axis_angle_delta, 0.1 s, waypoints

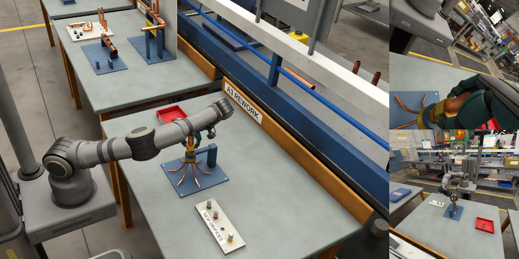R 502 7 163, 0 0 -100, -67 74 1, 30, tips 13 18 105, 21 60 105, 5 60 105. Base. Camera 55 -862 1024, 37 69 -63, 89 -45 3

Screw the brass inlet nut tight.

position: 0.0 -0.1 0.0; rotation: -0.02 0.00 -1.00 3.5; gripper: 1.5; thumb: 0.0 0.5 -0.1; index: -0.1 -0.3 0.0; middle: 0.0 -0.3 0.0
base: 0.0 0.0 0.0
